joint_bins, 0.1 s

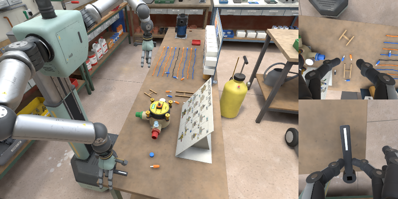R joints 88 66 -124 105 -55 -9 -143, 421 -395 63, 0 1 -100, -1 -100 -1, 11, tips 0 -16 144, 23 78 145, 0 13 145, -23 82 143. L joints 125 55 -128 121 -74 13 62, 453 302 293, 0 0 -100, -1 100 0, 33, tips 0 26 145, 23 -102 129, 0 -24 147, -23 -102 129. Torso joints 826. Base. Camera 723 -735 857, -20 73 -65, 97 23 -5

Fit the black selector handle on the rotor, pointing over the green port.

129 128 129 128 127 128 128 1 128 128 128 128 128 128 128 128 128 128 128 128 128 128 128 128 128 128 128 66 128 128 128 128 128 128 128 128 128 128 128 128 128 128 128 128
